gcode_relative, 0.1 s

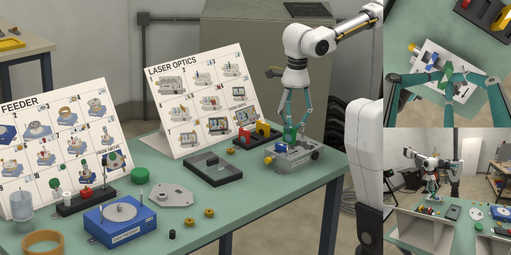R 449 -115 110, 0 0 -100, 6 -100 0, 4, tips 0 -13 197, 5 5 197, -2 5 198. Base. Camera -775 1225 946, 72 -56 -42, -61 -79 1

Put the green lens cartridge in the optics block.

G91 G1 X-0.4 Y0.1 Z-1.7 A-0.2 B-0.1 C-0.8 S55.9
